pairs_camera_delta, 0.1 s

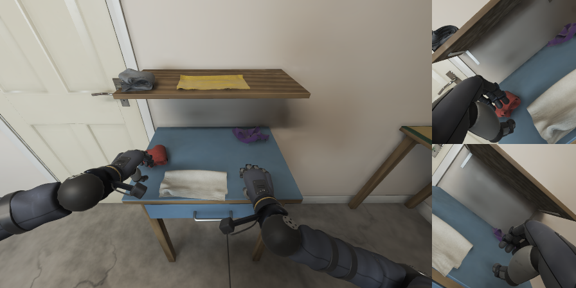R 92 125 539, -6 25 97, -7 -97 24, 28, tips 15 25 124, 21 69 125, 4 68 125, -13 68 122, -28 71 109. L -227 88 551, 6 44 90, -13 90 -43, 28, tips 15 -25 124, 21 -68 125, 4 -69 125, -13 -69 122, -27 -71 109. Base. Head 0 38. Camera 1330, 0 -79 -62

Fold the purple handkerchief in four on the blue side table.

R: position x=+13 y=-10 z=-6 rotation rx=-3.0 ry=+0.3 rz=-0.4 thumb thumb_x=+0 thumb_y=+0 thumb_z=+0 index index_x=+0 index_y=+0 index_z=+1 middle middle_x=+0 middle_y=+0 middle_z=+0 ring ring_x=+0 ring_y=+0 ring_z=+0 little little_x=+0 little_y=+0 little_z=+0 | L: position x=-7 y=-7 z=-7 rotation rx=-1.2 ry=+0.2 rz=-0.1 grip=+1 thumb thumb_x=+0 thumb_y=+1 thumb_z=+0 index index_x=+0 index_y=+0 index_z=+0 middle middle_x=+0 middle_y=+0 middle_z=+0 ring ring_x=+0 ring_y=+1 ring_z=+0 little little_x=+0 little_y=+0 little_z=+0 | base forward=+0 left=+0 turn_left=+0.0 | head pan=+0.1 tilt=-0.1
